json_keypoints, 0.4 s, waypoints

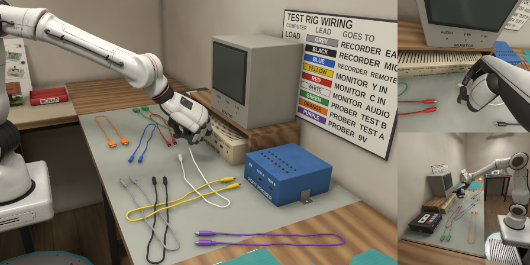R 621 -182 55, 9 33 -94, 84 -53 -10, 0, tips 25 54 154, 26 78 157, 9 64 89, -15 61 79, -31 59 72. Base. Camera 223 -1093 519, 39 83 -40, 90 -43 0
{"arm": {"points": [610.9, -221.5, 167.6, 613.1, -177.2, 55.7, 629.9, -187.7, 53.6], "thumb": [25.1, 53.7, 154.4], "index": [26.1, 78.5, 156.5], "middle": [9.3, 63.7, 88.9], "ring": [-14.6, 61.1, 79.1], "little": [-31.3, 59.4, 71.9]}, "base": [0.0, 0.0, 0.000]}

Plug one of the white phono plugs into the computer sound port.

{"arm": {"points": [600.6, -206.5, 167.3, 616.1, -165.4, 55.2, 630.2, -179.5, 53.7], "thumb": [28.0, 77.8, 139.4], "index": [31.0, 56.5, 141.5], "middle": [9.3, 63.8, 89.0], "ring": [-15.0, 61.6, 78.7], "little": [-30.7, 59.3, 71.9]}}
